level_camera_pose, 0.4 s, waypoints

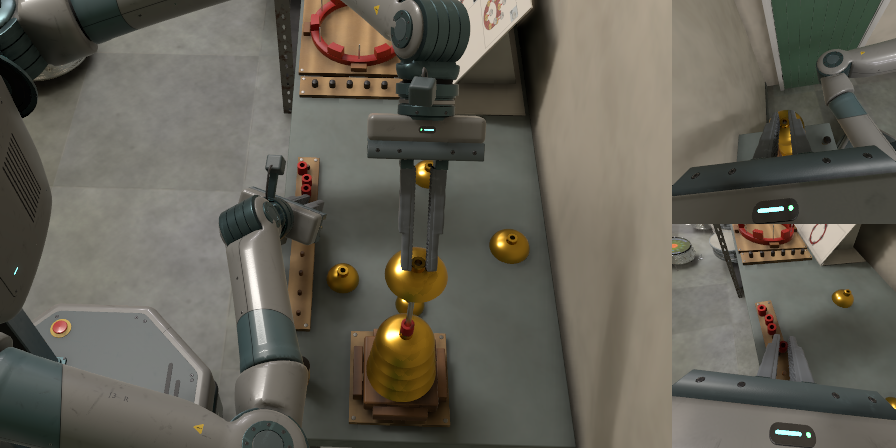R -45 1093 777, 30 71 64, 91 0 -42, 16. L 95 778 475, -3 71 -71, -100 0 3, 17. Base. Camera 1134, 0 83 56, 100 0 0
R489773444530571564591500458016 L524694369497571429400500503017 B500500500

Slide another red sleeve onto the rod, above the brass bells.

R489763441530571564590500457011 L524715369497571429400500503011
